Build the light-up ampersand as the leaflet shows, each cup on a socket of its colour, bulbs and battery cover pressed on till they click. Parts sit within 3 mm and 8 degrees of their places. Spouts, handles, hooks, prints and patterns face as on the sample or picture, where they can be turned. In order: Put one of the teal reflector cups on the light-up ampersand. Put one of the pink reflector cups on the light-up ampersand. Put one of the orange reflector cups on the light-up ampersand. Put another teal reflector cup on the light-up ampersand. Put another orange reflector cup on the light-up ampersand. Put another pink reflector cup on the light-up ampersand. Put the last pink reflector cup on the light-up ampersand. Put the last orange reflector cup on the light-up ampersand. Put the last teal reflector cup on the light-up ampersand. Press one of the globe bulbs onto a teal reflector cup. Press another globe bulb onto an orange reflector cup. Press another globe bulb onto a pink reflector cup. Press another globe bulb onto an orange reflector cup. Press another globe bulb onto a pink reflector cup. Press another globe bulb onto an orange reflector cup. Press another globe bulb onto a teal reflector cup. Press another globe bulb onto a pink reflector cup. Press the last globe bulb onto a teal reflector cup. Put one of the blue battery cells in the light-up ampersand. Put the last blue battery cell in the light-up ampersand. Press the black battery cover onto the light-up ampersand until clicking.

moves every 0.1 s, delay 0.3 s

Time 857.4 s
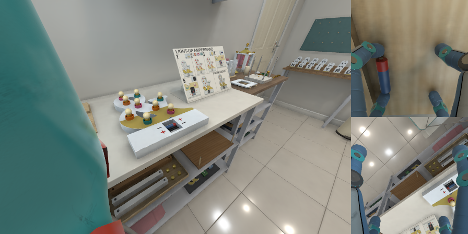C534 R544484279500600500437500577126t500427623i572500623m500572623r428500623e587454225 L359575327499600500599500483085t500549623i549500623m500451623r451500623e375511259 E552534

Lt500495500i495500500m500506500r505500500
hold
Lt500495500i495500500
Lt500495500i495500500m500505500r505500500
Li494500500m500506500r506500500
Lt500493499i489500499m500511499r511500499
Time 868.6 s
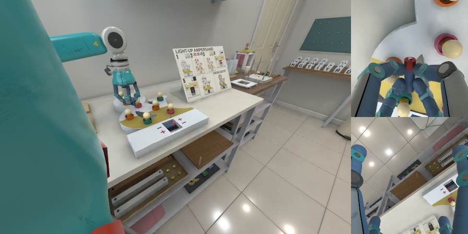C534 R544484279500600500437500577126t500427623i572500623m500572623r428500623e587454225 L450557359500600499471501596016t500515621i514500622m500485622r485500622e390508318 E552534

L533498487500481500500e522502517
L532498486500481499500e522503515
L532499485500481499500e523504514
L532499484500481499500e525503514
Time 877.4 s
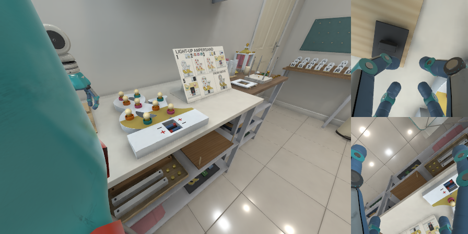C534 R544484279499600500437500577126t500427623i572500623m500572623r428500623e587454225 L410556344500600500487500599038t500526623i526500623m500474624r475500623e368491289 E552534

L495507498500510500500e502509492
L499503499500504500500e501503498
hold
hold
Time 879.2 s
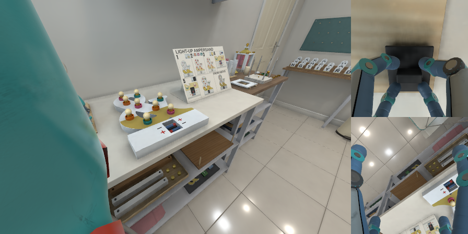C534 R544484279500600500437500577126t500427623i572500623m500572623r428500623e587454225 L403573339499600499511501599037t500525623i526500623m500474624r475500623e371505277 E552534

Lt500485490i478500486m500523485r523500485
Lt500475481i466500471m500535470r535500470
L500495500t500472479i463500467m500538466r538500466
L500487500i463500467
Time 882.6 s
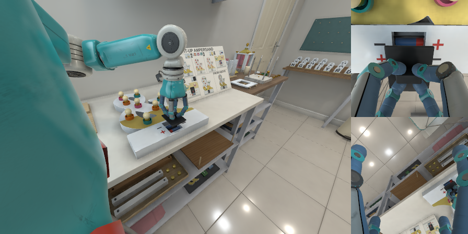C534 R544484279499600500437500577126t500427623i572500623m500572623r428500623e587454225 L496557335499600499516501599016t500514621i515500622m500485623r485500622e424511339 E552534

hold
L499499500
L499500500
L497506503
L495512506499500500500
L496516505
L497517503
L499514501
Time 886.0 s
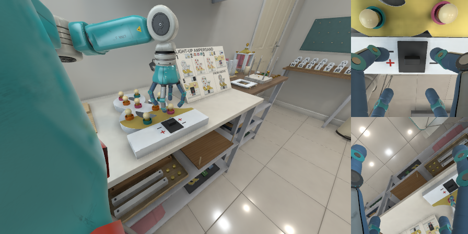C534 R544484279499600500437500577126t500427623i572500623m500572623r428500623e587454225 L490547341500600498515502599070t500542623i542500623m500459623r459500623e418502342 E552534

L492493506
hold
hold
hold
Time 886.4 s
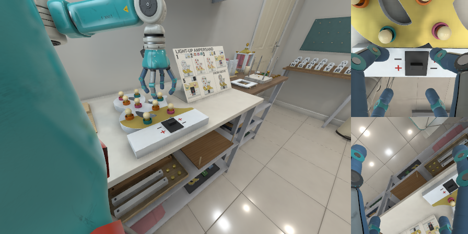C534 R544484279499600500437500577126t500427623i572500623m500572623r428500623e587454225 L483539346500600498515502599070t500542623i542500623m500458623r459500623e411492342 E552534

hold
hold
hold
hold
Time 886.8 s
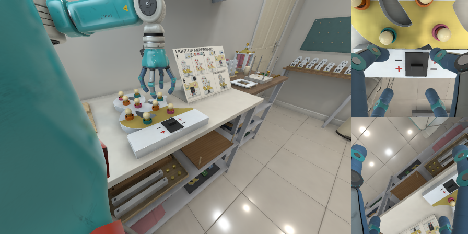C534 R544484279499600500437500577126t500427623i572500623m500572623r428500623e587454225 L482539346500600498515502599070t500542623i542500623m500458623r459500623e411491342 E552534

hold
hold
hold
hold
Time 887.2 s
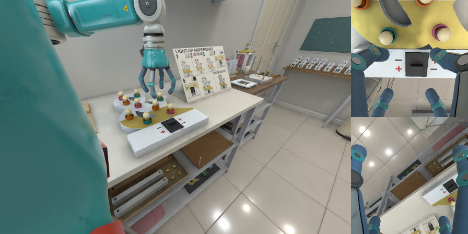C534 R544484279499600500437500577126t500427623i572500623m500572623r428500623e587454225 L482539346500600498515502599070t500542623i542500623m500458623r459500623e411491342 E552534

done
